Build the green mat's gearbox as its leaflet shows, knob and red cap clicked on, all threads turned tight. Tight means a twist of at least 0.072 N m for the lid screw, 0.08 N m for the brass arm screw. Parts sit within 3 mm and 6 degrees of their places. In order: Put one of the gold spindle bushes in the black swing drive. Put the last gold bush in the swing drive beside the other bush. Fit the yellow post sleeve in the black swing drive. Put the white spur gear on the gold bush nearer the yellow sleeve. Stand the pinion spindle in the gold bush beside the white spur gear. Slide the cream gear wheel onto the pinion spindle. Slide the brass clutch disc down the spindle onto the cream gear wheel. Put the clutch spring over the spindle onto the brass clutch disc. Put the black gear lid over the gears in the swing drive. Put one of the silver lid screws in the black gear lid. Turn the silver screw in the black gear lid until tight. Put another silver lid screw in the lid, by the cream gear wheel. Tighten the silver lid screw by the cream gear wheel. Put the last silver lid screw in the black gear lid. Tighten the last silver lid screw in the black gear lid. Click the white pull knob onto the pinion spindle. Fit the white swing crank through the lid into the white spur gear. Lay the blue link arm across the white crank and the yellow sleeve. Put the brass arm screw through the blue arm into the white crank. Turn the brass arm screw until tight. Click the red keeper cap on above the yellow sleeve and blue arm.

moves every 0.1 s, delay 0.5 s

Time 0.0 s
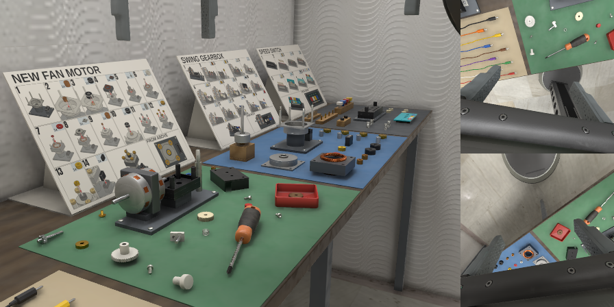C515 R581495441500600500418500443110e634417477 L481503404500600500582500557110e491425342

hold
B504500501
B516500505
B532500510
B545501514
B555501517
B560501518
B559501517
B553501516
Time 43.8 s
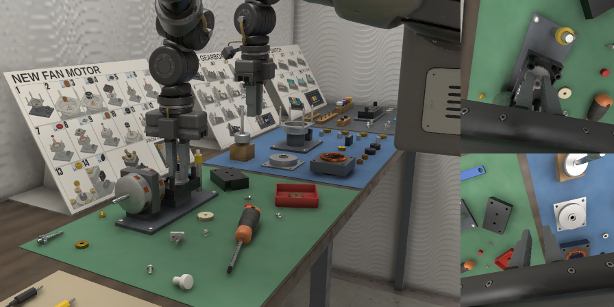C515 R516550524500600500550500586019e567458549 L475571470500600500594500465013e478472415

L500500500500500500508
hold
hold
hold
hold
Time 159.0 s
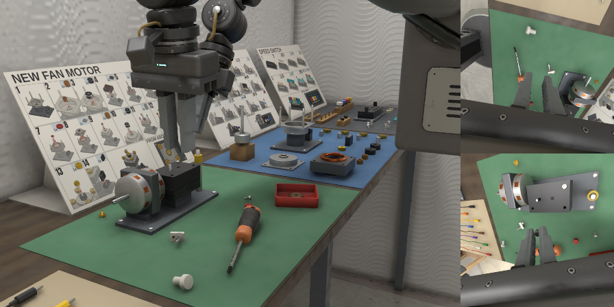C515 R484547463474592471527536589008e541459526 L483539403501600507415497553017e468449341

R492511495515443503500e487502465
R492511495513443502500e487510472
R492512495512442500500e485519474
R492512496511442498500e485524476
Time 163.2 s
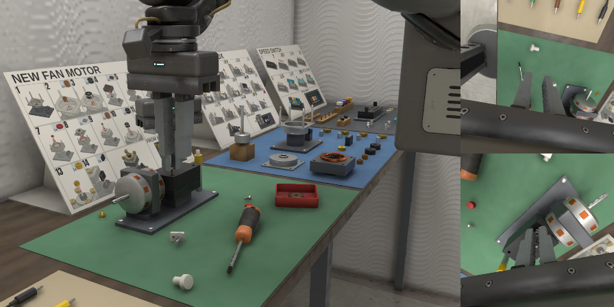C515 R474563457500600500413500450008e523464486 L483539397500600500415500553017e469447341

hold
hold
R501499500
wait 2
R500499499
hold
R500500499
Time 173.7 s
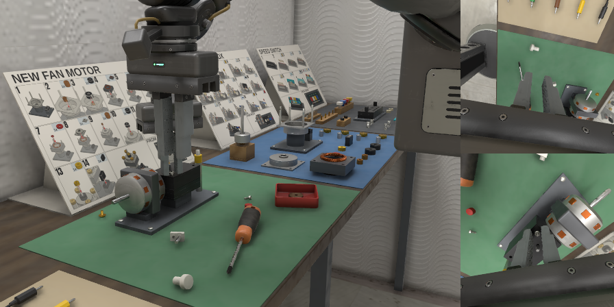C515 R474565457500600500411500455015e523465486 L483539397500600500415500553017e469447341

hold
hold
R501499500500512500500
R501499500500533500500
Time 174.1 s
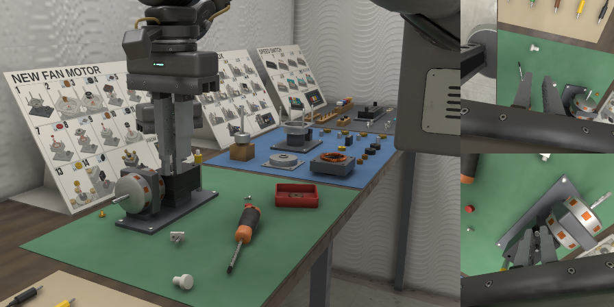C515 R474565457500600500412500453008e523465486 L482539397500600500415500553017e469447341

R501499500500550500500
R500499500500559500500
R500499500500560500500
R500499500500560500500
R500499500500560500500
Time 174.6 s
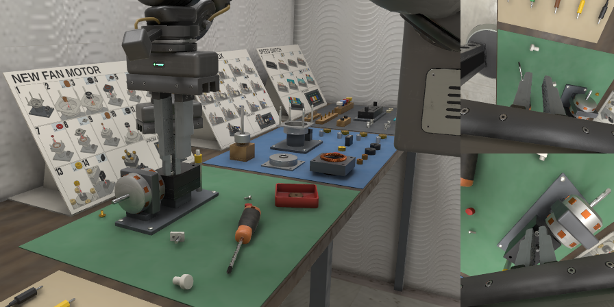C515 R474565457500600500408500461008e523466486 L482539397500600500415500553017e469447341

R500499500500560501500
R500499500500560501500e499508503
R500499500500560501500e500502502
R500499500500560500500e500497498
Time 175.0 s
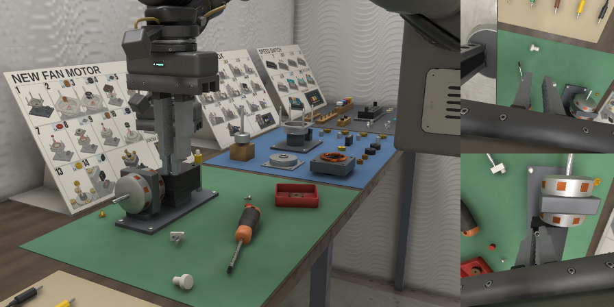C515 R474565457500600500406500535008e522471488 L482539397500600500415500553017e469447341

R500500500500560500500e500499499
R500500500500560500500e500499499
R500499500500560500500
R500499500500560500500e500500500
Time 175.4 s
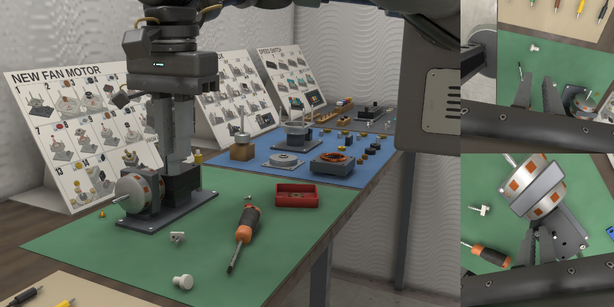C515 R474565457500600500458500591008e521476490 L482539397500600500415500553017e469447341

R500500500500560500500e500498499
R500500500500560500500e500498499
R500500500501561500500e500500499
R500499500500560500500e500500500
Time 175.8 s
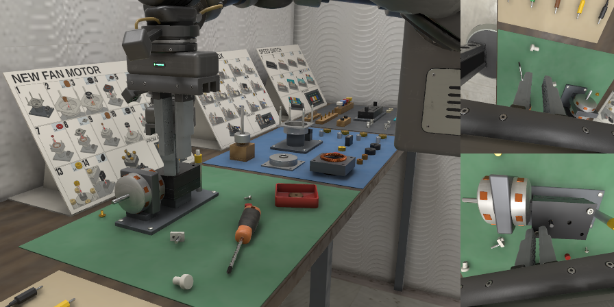C515 R474565457500600500534500594008e521476490 L483539397500600500415500553017e469447341

R500500500500561500500e500500500
R500500500500560500500e500499499
R500499500500560500500e500500500
R501500500500560500500e500500500
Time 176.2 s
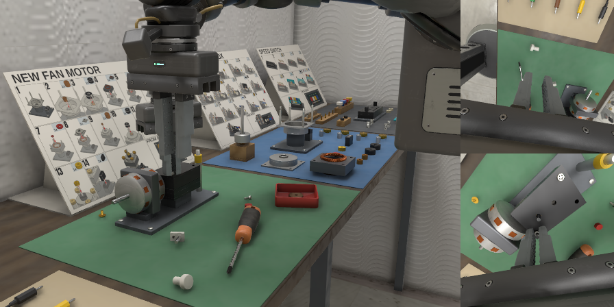C515 R474565457500600500590500544008e521476490 L483539397500600500415500553017e469447341

R501500500500560500500e500499500
R501500500500560500500
R501499500500560500500e500501501
R501499500500560500500
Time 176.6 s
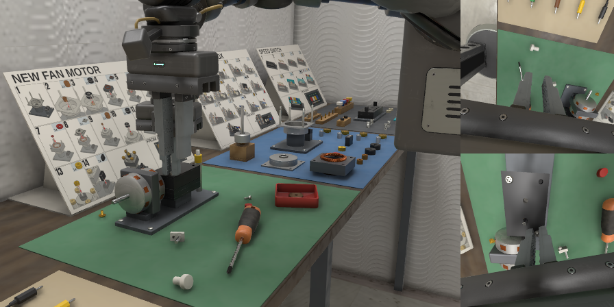C515 R474565457500600500594500467008e521476490 L483539397500600500415500553017e469447341

R501500500500560500500e500504502
R501500500500549500500
R501500500500527500500
hold
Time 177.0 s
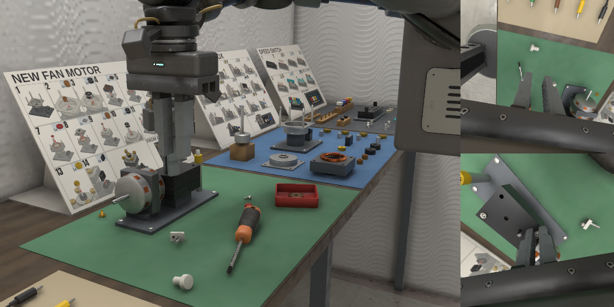C515 R474565457500600500544500410008e521476490 L482539397500600500415500553017e469447341

hold
hold
R501499500500500500510
R501499500500500500507
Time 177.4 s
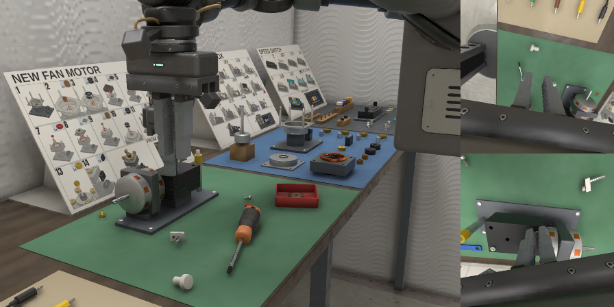C515 R474565457500600501476500403008e521478491 L482539397500600500415500553017e469447341

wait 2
R500500500
hold
R500500500500488500500
R500499500500468500500e501490498
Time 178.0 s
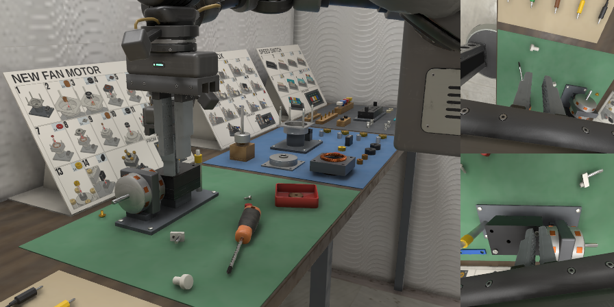C515 R474565457500600501472501404009e521479491 L482539397500600500415500553017e469447341

R500499500500449500500
R500499500500441500500
R500499500500440500500e502483495
R500500500500441500500
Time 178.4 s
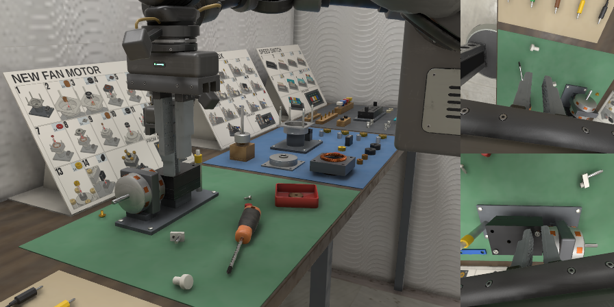C515 R474565457500600501472501404015e521479491 L483539397500600500415500553017e469447341

R500500501500440499500
R501500500500440499500
R500499500500440500500e501492496
R500499500500440500500e501497500
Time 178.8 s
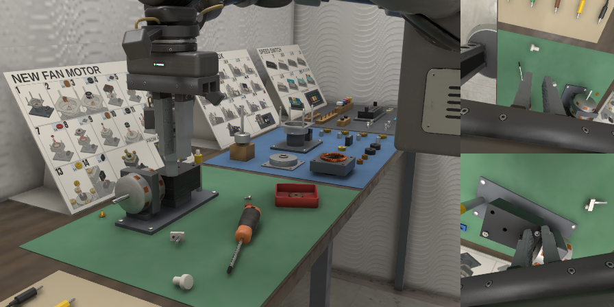C515 R474565457500600500526501403015e522475490 L483539397500600500415500553017e469447341

R500500500500440500500e500501501
R501500501500440500500e500501502
R500500500500440500500
R500500500500440500500e500500500
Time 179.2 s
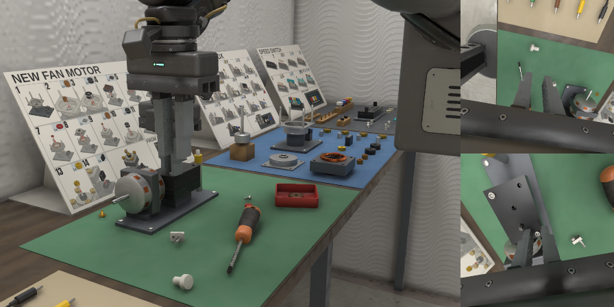C515 R474565457500600500586500450015e522469487 L483539397500600500415500553017e469447341

R500500499500440500500
R500500500500440500500e500501501
R500500501500440500500e500500501
R500500500500440500500e500503503
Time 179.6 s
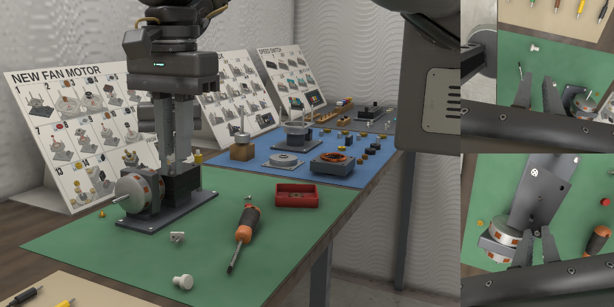C515 R474565457500600500597500525015e522468487 L482539397500600500415500553017e469447341

R500499500500440500500e500501501
R501500500500440500500e500500500
R501499500500440500500e500499500
R501500500500439500500e500499500
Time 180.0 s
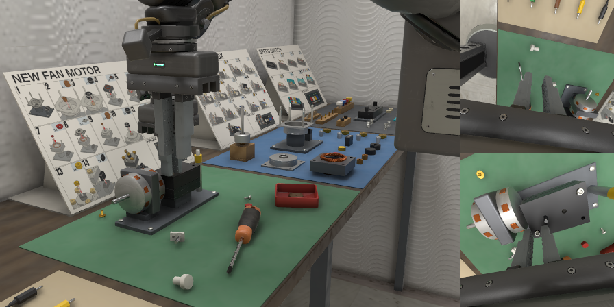C515 R474565457500600500551500586015e522467487 L483539397500600500415500553017e469447341

R500500500500440500500e500499499
R500500501500440500500e500499499
R500500500500440500500e500501501
R500500500500440500500e500501501
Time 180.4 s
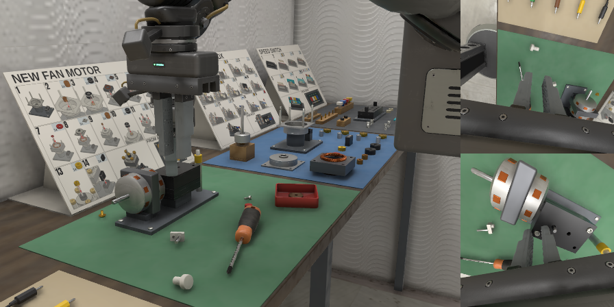C515 R474564457500600500476500597015e522468487 L483539397500600500415500553017e469447341

R500500500500440500500e500499499
R500501500500440500500
R500500500500451500500
R500500500500472500500
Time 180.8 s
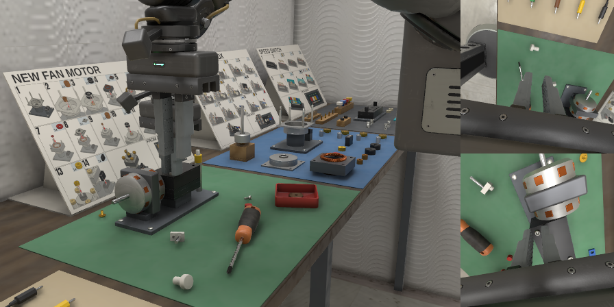C515 R474565457500600500414500551015e522468487 L483539397500600500415500553017e469447341

hold
R501500500
R501500500500500500485
hold
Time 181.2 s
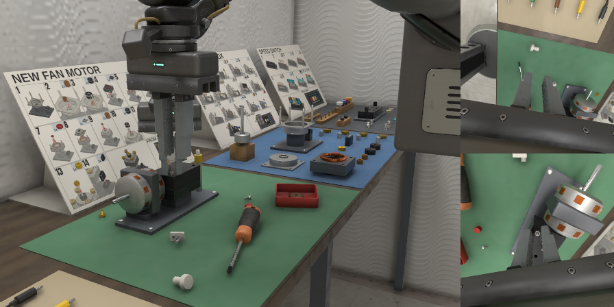C515 R474565457500600500403500476015e522467487 L483539397500600500415500553017e469447341

hold
hold
R500499500500512500500
R500499500500533500500
